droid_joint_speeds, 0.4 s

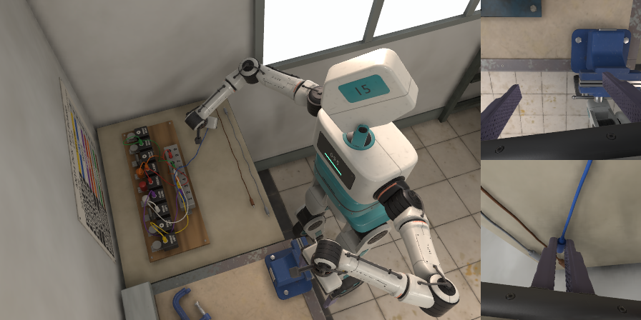R joints 82 67 -105 78 69 -99 -34, 356 -603 29, -42 -47 -78, 74 -67 0, 13. L joints 125 61 -102 108 112 -103 48, 400 300 280, 0 0 -100, 0 -100 0, 128. Torso joints 398. Base. Camera 742 540 1576, -22 -48 -85, -89 45 -2

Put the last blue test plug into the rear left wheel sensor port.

[0.38, 0.22, 0.35, 0.32, 0.11, -0.37, 0.23, 1.00, 0.00, -0.01, 0.00, -0.01, 0.00, 0.00, 0.00, 0.00, 0.000, 0.000, 0.000, 0.000]
